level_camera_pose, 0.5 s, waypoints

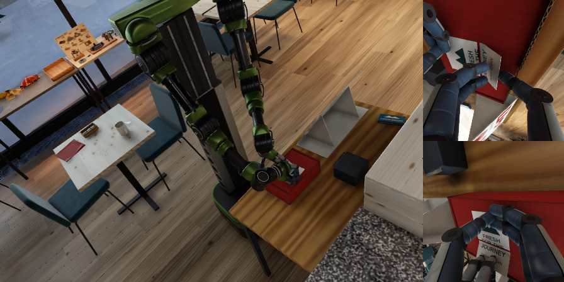R 46 1183 909, 50 82 27, -62 56 -56, 0, tips 0 -6 144, 12 3 145, -12 1 143. L -10 1173 996, 45 89 1, -64 31 70, 15, tips 0 16 145, 12 -16 147, -12 -16 146. Base. Camera 2102, -21 66 72, 95 30 0
R511796477550582527438556444000t500500500i500500500m500500500 L497793499545589501436531570015t500500500i500500500m500500500 B500500500

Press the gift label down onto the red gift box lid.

R511797478550582527439556444000t500502499i500501500m500506502 L497794500545589501436531570015m500500501
